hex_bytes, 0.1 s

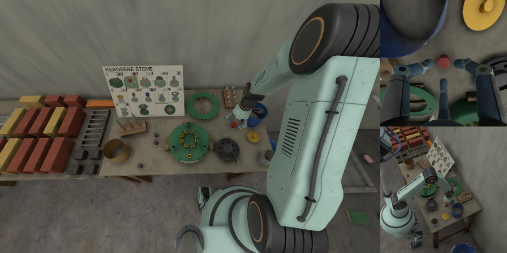R 268 691 396, 0 100 0, -55 0 -84, 47, tips 0 -32 147, 27 16 146, -27 16 146. Base. Head 0 62. Camera 747, 0 89 46, 100 0 0

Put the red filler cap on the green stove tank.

8067FB81A800800800AA2800800800800800800800800800800800800800800
